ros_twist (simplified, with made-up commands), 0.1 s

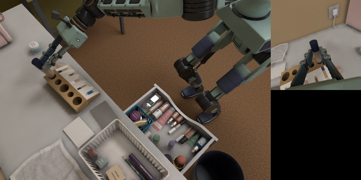R 867 -106 347, 86 18 -48, 20 -98 0, 27. Base. Camera 717 458 921, -17 -47 -86, -92 38 -3

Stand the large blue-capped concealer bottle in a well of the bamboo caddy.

twist: {linear: {x: 0.001, y: -0.004, z: -0.022}, angular: {x: 0.01, y: -0.09, z: 0.00}}
gripper: {position: 0.019}
cmd_vel: {linear: {x: 0.000, y: 0.000}, angular: {z: 0.00}}
